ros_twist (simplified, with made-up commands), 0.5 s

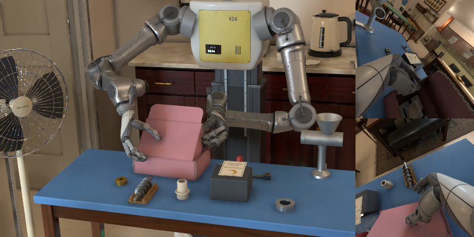R 690 -112 109, -9 80 -60, 78 -32 -55, 75, tips 11 5 134, 25 96 136, 7 96 135, -11 97 131. L 587 45 115, 87 -41 -26, -38 -91 17, 1, tips 17 -40 135, 25 -57 136, 7 -58 135, -11 -57 131. Base. Camera 2389 619 854, -89 -33 -33, -33 94 -4

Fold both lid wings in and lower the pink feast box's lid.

right_twist: {linear: {x: -0.017, y: -0.013, z: 0.000}, angular: {x: 0.00, y: 0.00, z: -0.09}}
right_gripper: {position: 0.075}
right_thumb: {thumb_x: 0.000, thumb_y: 0.000, thumb_z: 0.000}
right_index: {index_x: 0.000, index_y: 0.000, index_z: 0.000}
right_middle: {middle_x: 0.000, middle_y: 0.000, middle_z: 0.000}
right_ring: {ring_x: 0.000, ring_y: 0.000, ring_z: 0.000}
left_twist: {linear: {x: 0.000, y: 0.000, z: 0.000}, angular: {x: 0.00, y: 0.00, z: 0.00}}
left_gripper: {position: 0.000}
left_thumb: {thumb_x: 0.001, thumb_y: 0.002, thumb_z: 0.001}
left_index: {index_x: 0.000, index_y: 0.000, index_z: 0.000}
left_middle: {middle_x: 0.000, middle_y: 0.000, middle_z: 0.000}
left_ring: {ring_x: 0.000, ring_y: 0.000, ring_z: 0.000}
cmd_vel: {linear: {x: 0.000, y: 0.000}, angular: {z: 0.000}}
